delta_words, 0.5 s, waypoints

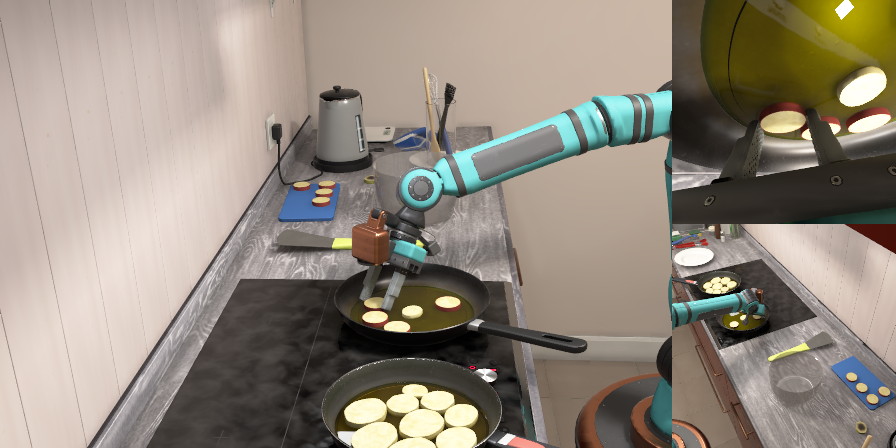R 40 695 1360, -41 83 -38, 69 1 -72, 46. Camera 717, -2 37 93, 100 5 0

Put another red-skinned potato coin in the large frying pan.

R left 1 down 2 near 1 ccw 1 open 10
